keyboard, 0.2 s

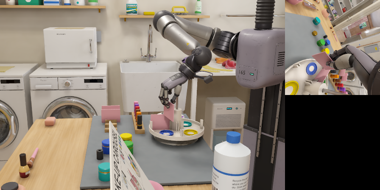R 95 321 1082, -11 98 15, -96 -6 -28, 0, tips 13 33 105, 20 44 106, 5 46 105, -8 35 49. Base. Camera 486, 0 26 97, 100 -1 0

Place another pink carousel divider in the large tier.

> d25 f9 e6 thumb 1 1 -1 ring 0 1 -1
